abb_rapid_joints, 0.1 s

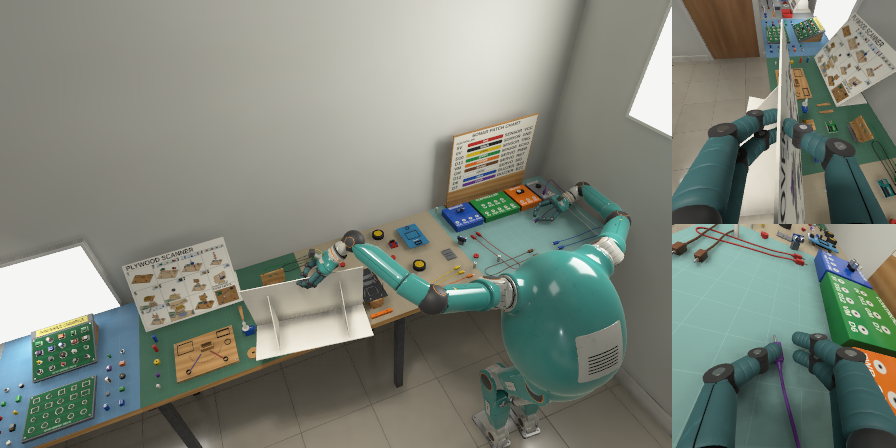R joints 60 72 -32 51 138 -91 -33, 545 -394 848, 9 86 -51, 93 10 35, 12, tips 0 -12 143, 12 17 147, -12 17 147. L joints 81 134 -54 72 -103 73 -40, 288 850 1216, 16 77 -62, 98 -19 2, 0, tips 0 6 144, 12 -10 145, -12 -5 146. Torso joints 398. Base. Camera -693 980 2305, 73 -20 -66, -33 -94 -8
T_ROB_R: MoveAbsJ [59.8,72.3,-32.4,50.9,137.7,-90.9,-33.1], vmax, fine, tool0;
T_ROB_R: g_MoveTo 11.6;
T_ROB_R: Set_thumb [0.0,-11.7,142.8];
T_ROB_R: Set_index [11.5,16.8,146.6];
T_ROB_R: Set_middle [-11.5,17.2,147.2];
T_ROB_L: MoveAbsJ [80.9,134.4,-53.7,72.0,-103.0,73.1,-39.8], vmax, fine, tool0;
T_ROB_L: g_MoveTo 0.0;
T_ROB_L: Set_thumb [0.0,6.0,144.1];
T_ROB_L: Set_index [11.5,-10.4,145.1];
T_ROB_L: Set_middle [-11.5,-5.0,146.0];
Set_torso [397.7];
Set_base [0.0,0.0,0.0];

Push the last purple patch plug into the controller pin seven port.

T_ROB_R: MoveAbsJ [58.9,73.2,-32.0,53.0,137.8,-90.2,-32.0], vmax, fine, tool0;
T_ROB_R: g_MoveTo 32.7;
T_ROB_R: Set_thumb [0.0,-32.6,148.9];
T_ROB_R: Set_index [11.5,17.1,146.7];
T_ROB_R: Set_middle [-11.5,17.4,146.8];
T_ROB_L: MoveAbsJ [80.9,134.5,-53.5,71.9,-102.9,73.3,-39.9], vmax, fine, tool0;
T_ROB_L: Set_thumb [0.0,-20.2,127.9];
T_ROB_L: Set_index [11.5,8.5,135.3];
T_ROB_L: Set_middle [-11.5,24.0,127.0];
Set_base [0.0,0.2,0.0];
